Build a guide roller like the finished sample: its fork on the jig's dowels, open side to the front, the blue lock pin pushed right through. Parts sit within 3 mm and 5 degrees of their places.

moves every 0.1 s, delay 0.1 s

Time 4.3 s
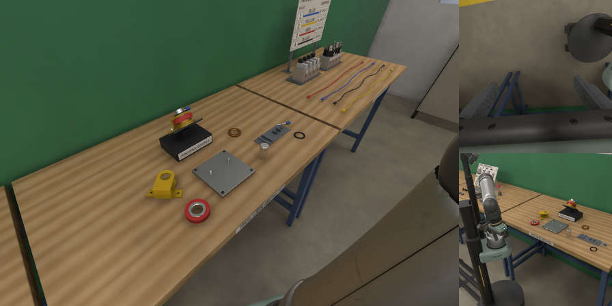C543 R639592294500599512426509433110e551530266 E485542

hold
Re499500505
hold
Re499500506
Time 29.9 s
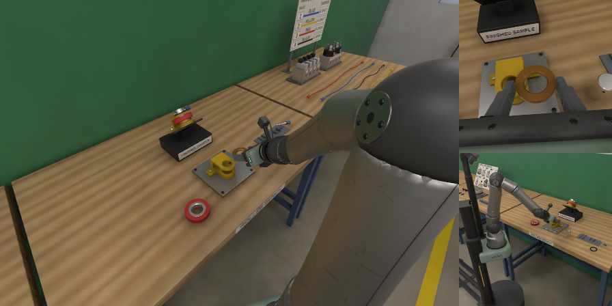C543 R514630380449561560576501565059e544531282 E485542

R500523466501493501500
R497531482501496500500
R495529494500498500500
R497519499
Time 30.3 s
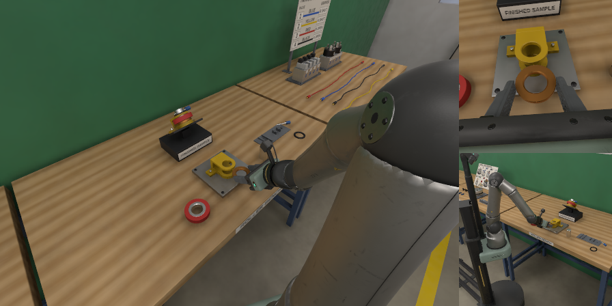C543 R513641368443560556571500571059e544531281 E485542

R499509501
hold
hold
hold
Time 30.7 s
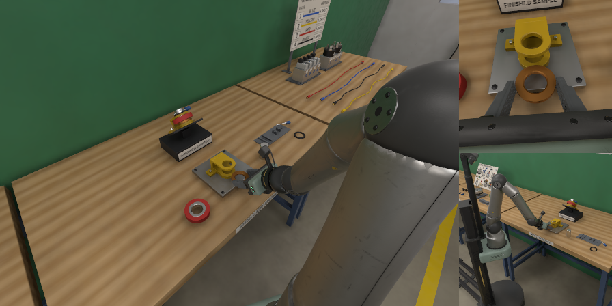C543 R513644368443560556570500571059e548533286 E485542

R500500500
hold
R498500501
R495500505
R492500509
R489501511e507504510
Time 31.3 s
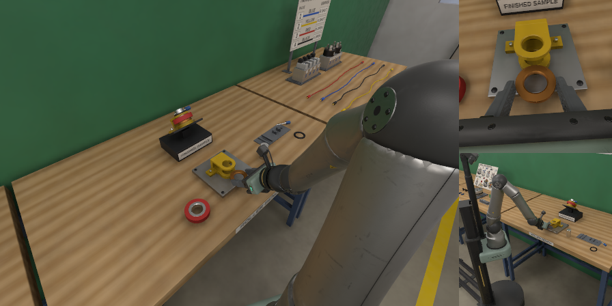C543 R511645369443560556570500571059e549533287 E485542

R487501512e507504511
R488500513e503504511
R487500512e501504510
R488500512e501505510
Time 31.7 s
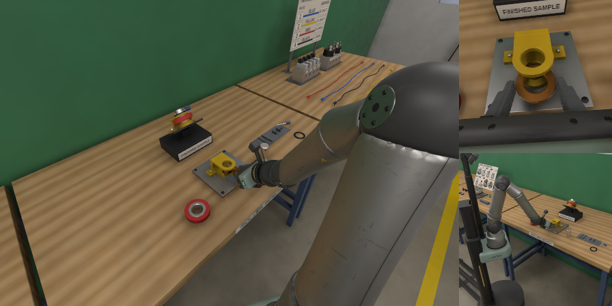C543 R506645375443560556570501571059e551535292 E485542

R490501510e501504509
R493500507e500503507
R496500504e500502505
R497501502e501502504
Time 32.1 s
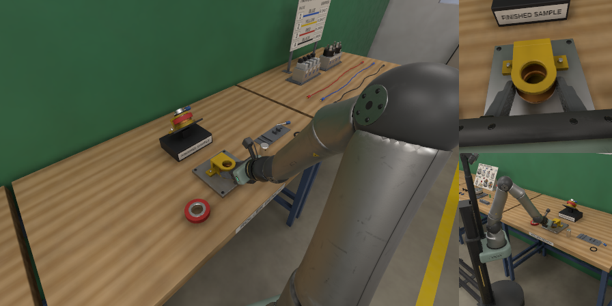C543 R502646379443560556570500571059e551537295 E485542

R498501501e501502503
R500500501e500501501
R500500500500499501500e500501500
hold
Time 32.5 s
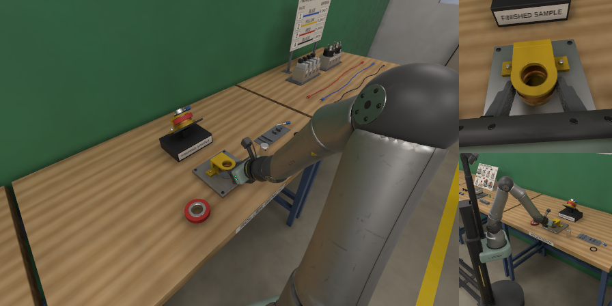C543 R501646379443560556570501571059e551537297 E485542

R500499500500500500500
hold
hold
R501500500500500500525
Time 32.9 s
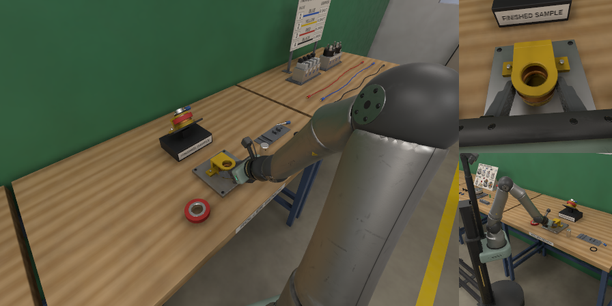C543 R501646379442560556570501571059e551537296 E485542

hold
hold
hold
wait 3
Re492498501
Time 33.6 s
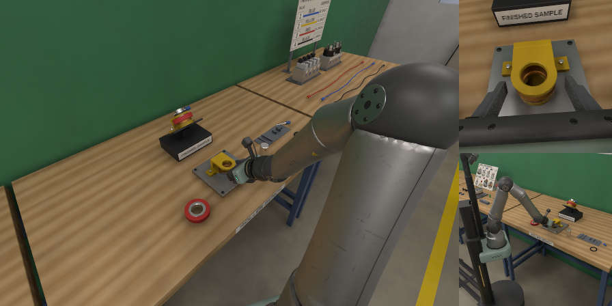C543 R501646379442560556570501571084e551537296 E485542

Re486497501
Re486498501
R500501500e488499500
R500499500500500500519e489498499
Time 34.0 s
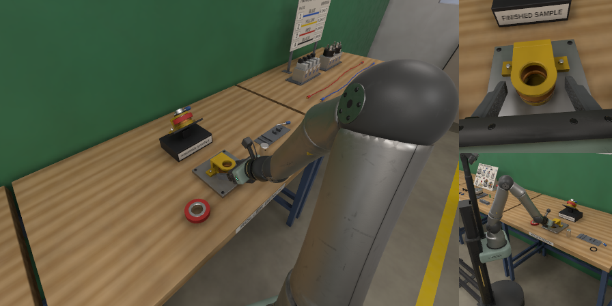C543 R501646379442560556570501571084e547536297 E485542

R501494499e491496493
R503487497e494494486
R505476495
R506466491
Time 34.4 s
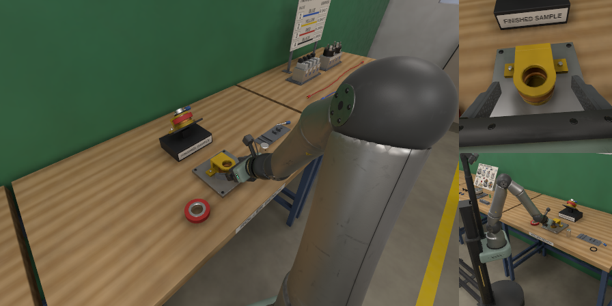C543 R502642378442560556570501571103e543535293 E485542

R502462484498501498500
R497464477494502496500
R488474469491503493500
R480486464488504491500
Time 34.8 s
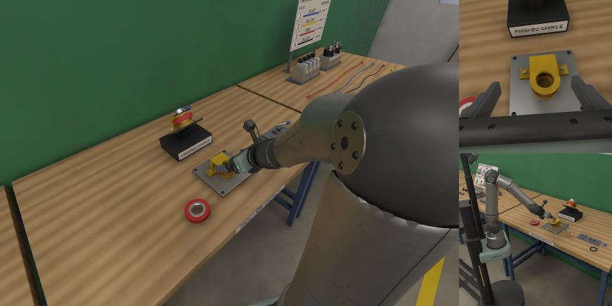C543 R502626370446565553572502570103e534529273 E485542

R475495462487504490500
R474501462487505490500
R473503462487505489500e475506466
R474506462488505489500e477506472
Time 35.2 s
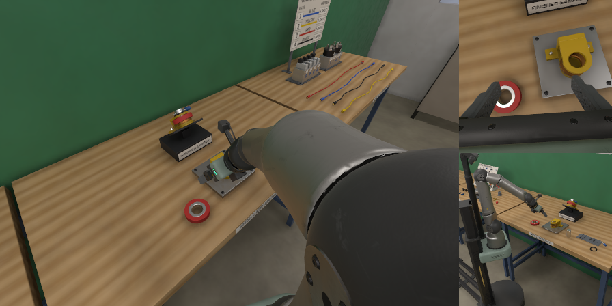C543 R491624353461582543577503564103e525529253 E485542

R476513465488505490500e486504484
R479521470489505491500e496501498
R485528480493504494500e502498513
R491530489496502497500
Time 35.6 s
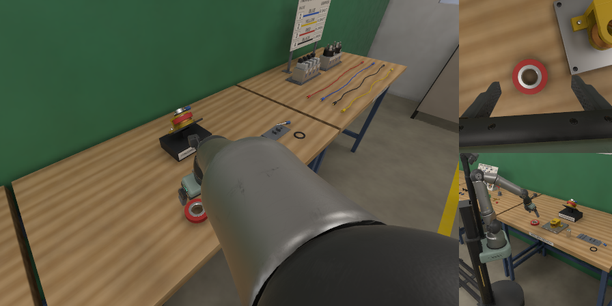C543 R482631339477592531581500558103e518531245 E485542

R496524496
R498515499
R500507500500500500500
hold
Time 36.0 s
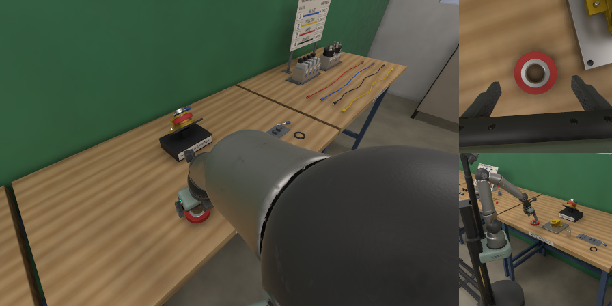C543 R480640337479593529582500557103e520529254 E485542

hold
R499500500
R499504501
R499508502
R499511503
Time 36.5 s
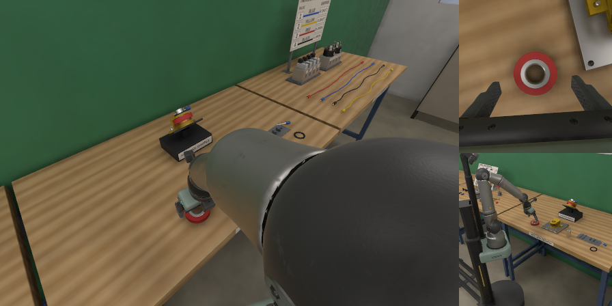C543 R480641337479593530582500557103e521529256 E485542

R498513504500500499500
R498514504499500499500
R496512504500500500500
R496511505501500501500
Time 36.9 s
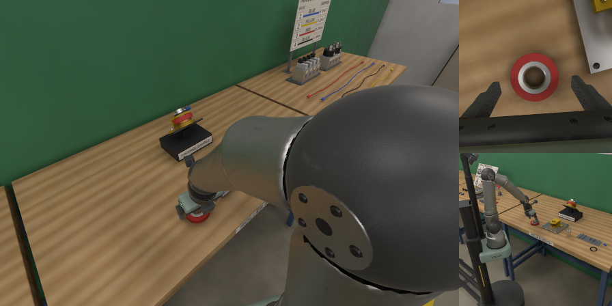C543 R479647339480594529582500557103e527529268 E485542

R495513504
R497512504
R498509503
R499505502
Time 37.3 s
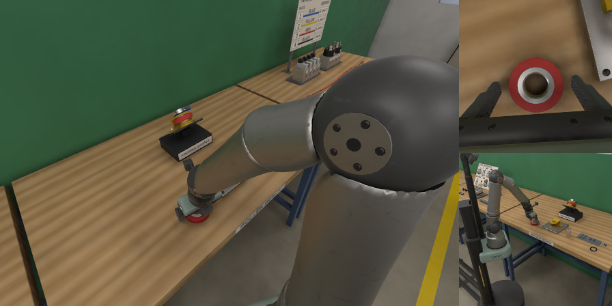C543 R477652341479593529582500558103e533530281 E485542

hold
hold
R500500500500500500460
R500500500500500500460
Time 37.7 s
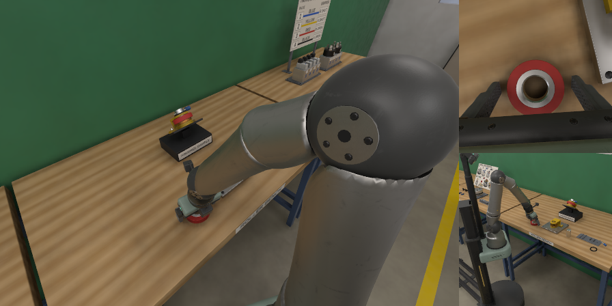C543 R477653341480593530582500557103e533531283 E485542

R500500500500500500460
R500500500500500500490
R500500500500500500490
R500500500500500500490
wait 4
R501494500
R503489501
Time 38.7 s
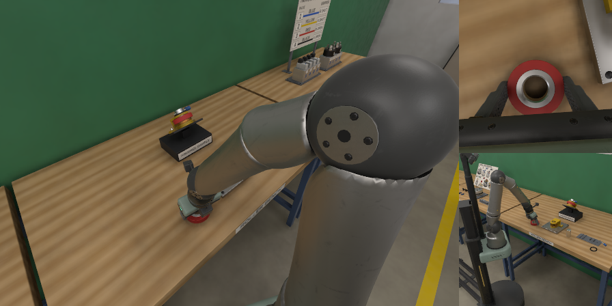C543 R477653341479593530582500557078e533531283 E485542

R510485505500499500500
R517483510500498500500e497496477
R524485514500497500500e491497476
R532490518500495500500e494499486
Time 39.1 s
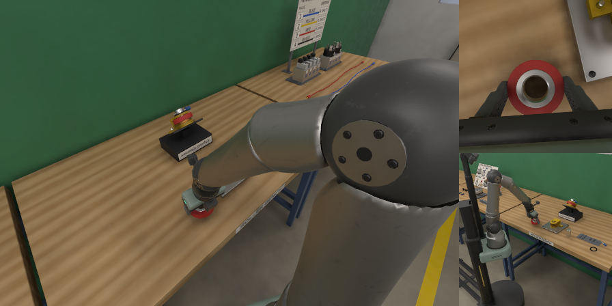C543 R481647343479593529581500558078e533529275 E485542

R540493522500495500500
R542494523500494500500
R541496523501494500500
R541497523501495500500
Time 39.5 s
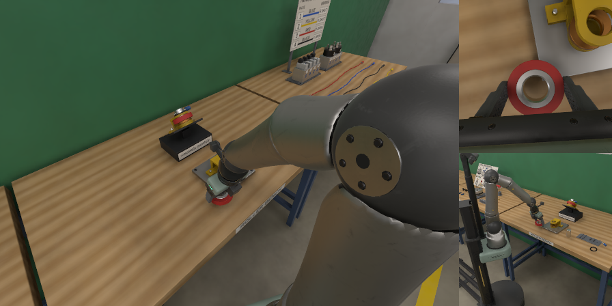C543 R497644352477593527576500565078e536529273 E485542

R536497523500495500500
R528499521500496499500
R517501518500498499500
R505502513500499500500
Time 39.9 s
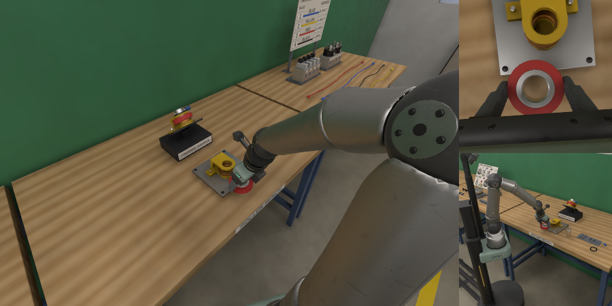C543 R513643362475593525571500570078e550532280 E485542

R500503509
R499502504
hold
hold
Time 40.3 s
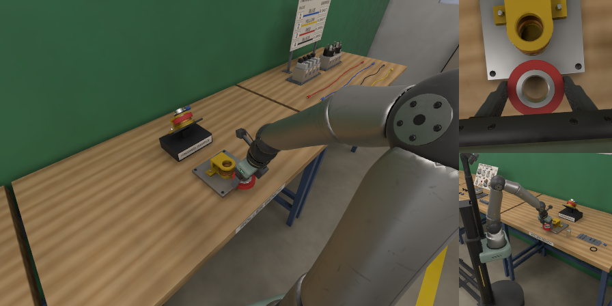C543 R514644367474593525570500571078e554534285 E485542

hold
R498499501
R497499503
R496499504
R496499504500500499500
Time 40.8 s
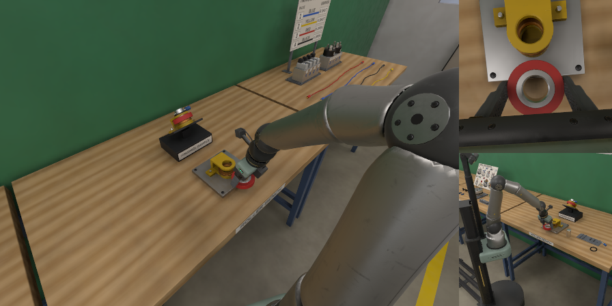C543 R513644367474593525571500571078e553534286 E485542

R497499503
R497499503
R496499504
R496499504
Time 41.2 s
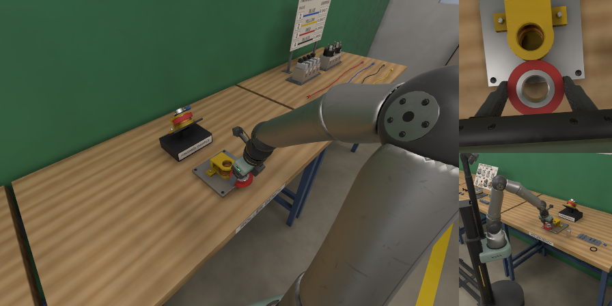C543 R512644369475594525570500571078e553534287 E485542

hold
hold
R497499503
R494500506
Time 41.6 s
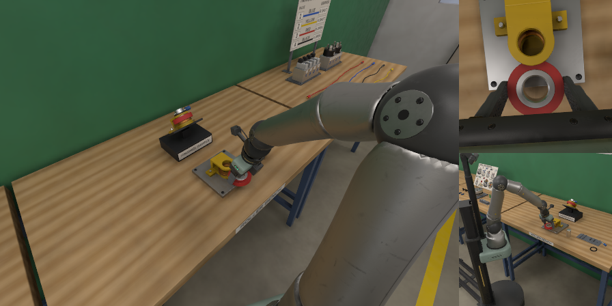C543 R511644370475594525571500571078e552534288 E485542

R492500508
R491499509
R489499511
R487499512
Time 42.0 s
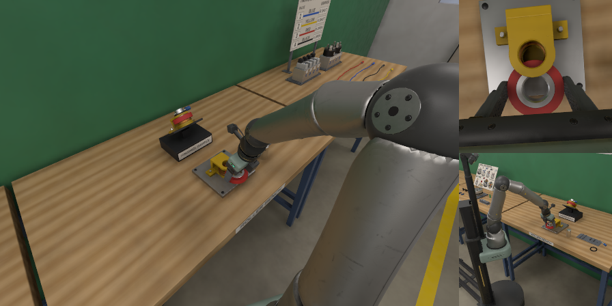C543 R507644373475594525571500571078e552535292 E485542

R488499513
R488499513
R490499510
R493499506
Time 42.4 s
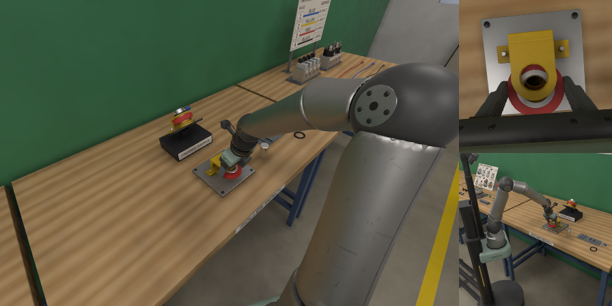C543 R502644378475594525571500571078e551537298 E485542

R496500503
R498500503
hold
hold
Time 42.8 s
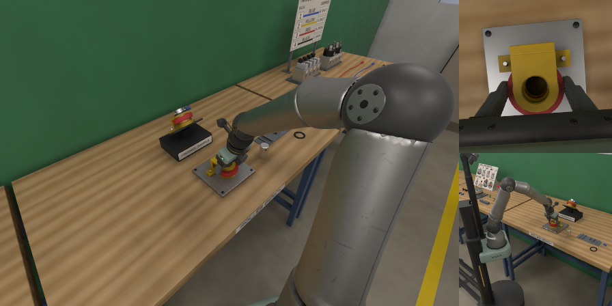C543 R500644381475594525571500571078e550538300 E485542

hold
R500500500500499500520
hold
hold
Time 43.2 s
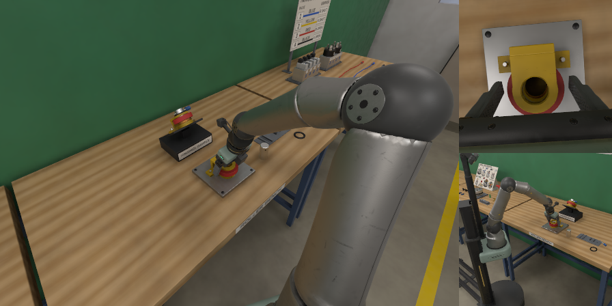C543 R500644381475594525570500571098e550538300 E485542

hold
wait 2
R500494499
R501486498
R505474499500501500500
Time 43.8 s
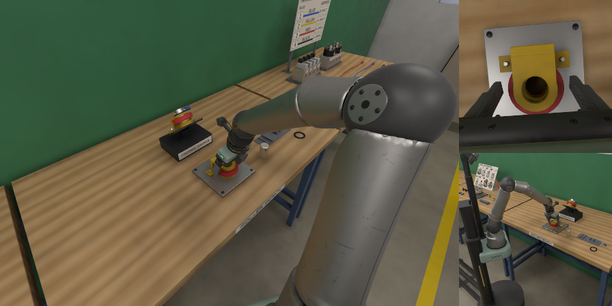C543 R500642380475594525570500571098e550538300 E485542

R509464500500502500500
R520463506499504500500
R531469514498506500500
R539481521498508500500e512503501
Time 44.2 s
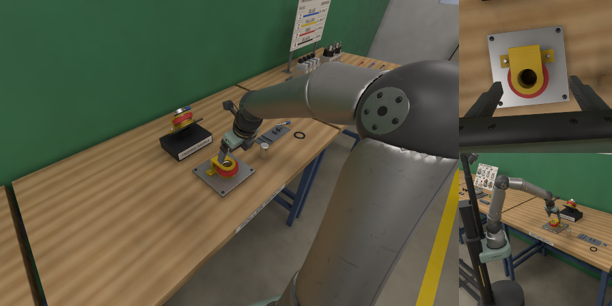C543 R507628382476594525573500568098e549535291 E485542

R543492524499510499500e516506510
R546499527499510499500
R545501527499510499500
R541505525499509499500
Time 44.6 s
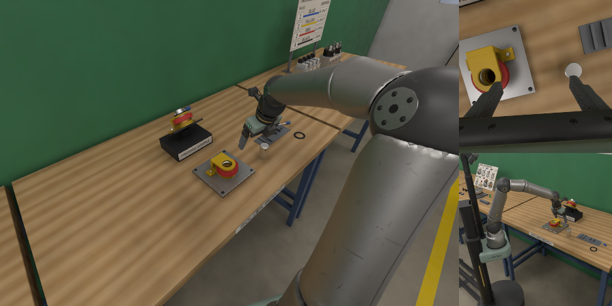C543 R526625393481595526582501557098e555537294 E485542

R535508522499508499500
R522511515500505499500
R509511507500503499500
R502506503
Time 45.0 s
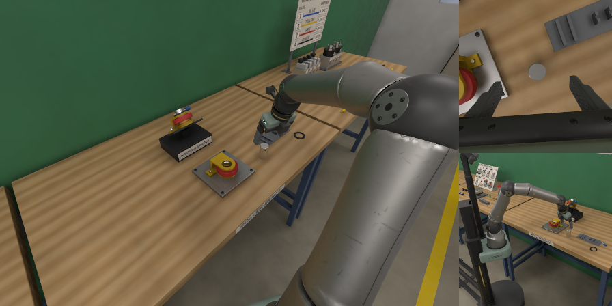C543 R538629401485595527587501548098e560541301 E485542

hold
R500500500
hold
R500501500500500500460
R499503501
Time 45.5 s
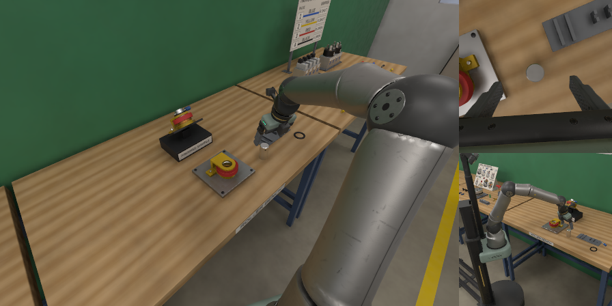C543 R538630402485595527588500548098e560542302 E485542

R498508502
R497516504
R497522506
R497522507
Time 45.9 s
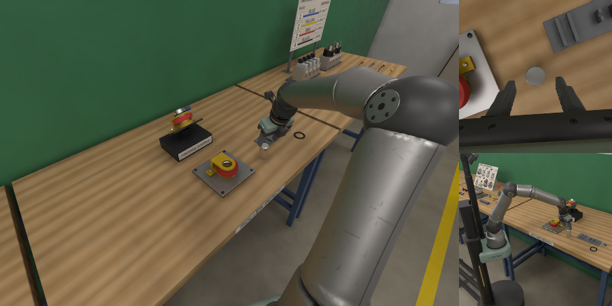C543 R537635403485595527588500548058e561543305 E485542

R497518505
R497513503
R499509502
R500504501
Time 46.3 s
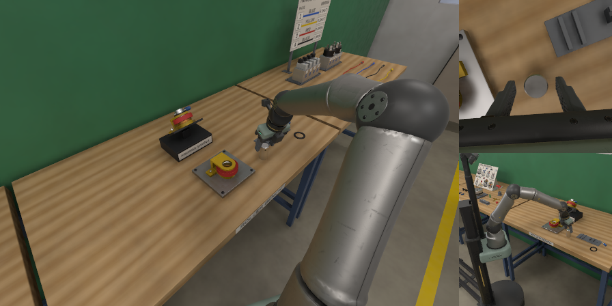C543 R536642405485595527588500548058e561546309 E485542

hold
hold
R500500500
R500500500500500500460
R500500500500500500460
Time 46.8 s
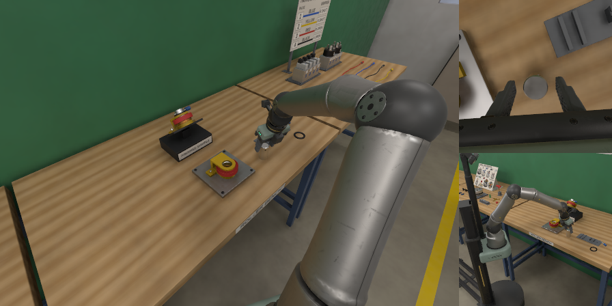C543 R536642406485595527588500548058e561547310 E485542

R500500500500500500460
R500500500500500500490
R500500500500500500490
R500500500500500500490
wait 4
R499494500
R498486499500501500500
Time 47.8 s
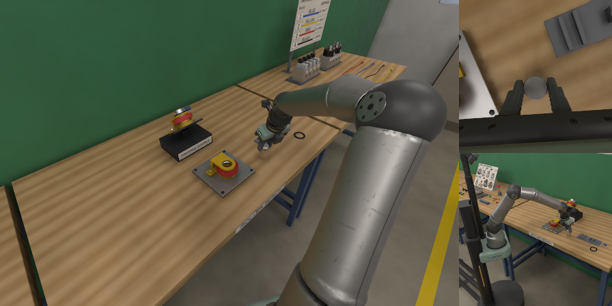C543 R536642405485595527588500548034e562547310 E485542

R493476495500505500500
R487469490499510500500
R480472486499514500500
R477480484499517499500
